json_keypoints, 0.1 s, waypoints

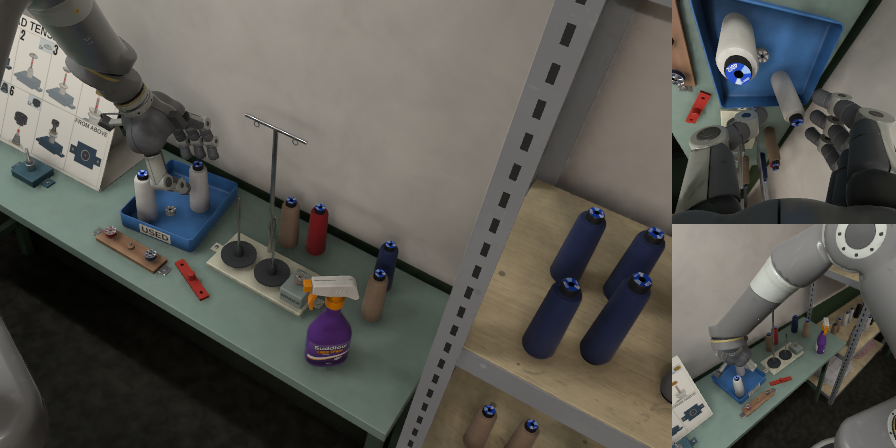R 557 330 808, 42 -12 -90, 75 61 27, 58, tips 0 -35 176, 30 44 178, 0 47 178, -30 44 178. Camera 129 -537 1642, 49 52 -70, 79 -60 10
{"arm": {"points": [506.6, 344.2, 916.4, 527.6, 306.6, 797.8, 586.2, 354.1, 818.9], "thumb": [0.0, -34.9, 175.7], "index": [30.3, 44.5, 177.9], "middle": [0.0, 46.8, 178.3], "ring": [-30.3, 44.3, 178.1]}}

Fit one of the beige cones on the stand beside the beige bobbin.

{"arm": {"points": [488.6, 301.6, 998.8, 493.3, 273.9, 875.8, 554.4, 320.0, 892.7], "thumb": [0.0, -35.0, 175.7], "index": [30.3, 44.9, 177.9], "middle": [0.0, 46.9, 178.2], "ring": [-30.3, 44.7, 178.1]}}
